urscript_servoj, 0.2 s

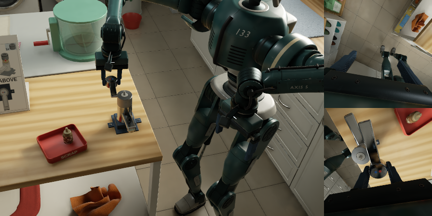R joints 99 46 -101 104 -87 88 -10, 455 -213 197, 0 -7 -100, 93 -38 3, 43. L joints -17 121 24 124 117 -77 42, 346 305 287, 0 0 -100, 0 -100 0, 110. Torso joints 474. Base. Camera 950 747 1023, -46 -59 -66, -82 56 7
servoj([1.7354, 0.8027, -1.7660, 1.8180, -1.5160, 1.5294, -0.1791]) # right
rq_move(155) # right
servoj([-0.3009, 2.1147, 0.4217, 2.1688, 2.0449, -1.3434, 0.7400]) # left
rq_move(0) # left
set_torso([0.474])
set_base([0.000, 0.000, 0.0000])

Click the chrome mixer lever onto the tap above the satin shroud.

servoj([1.7434, 0.7897, -1.7269, 1.9082, -1.4750, 1.5256, -0.1455]) # right
rq_move(185) # right
servoj([-0.3020, 2.1165, 0.4226, 2.1688, 2.0454, -1.3423, 0.7409]) # left
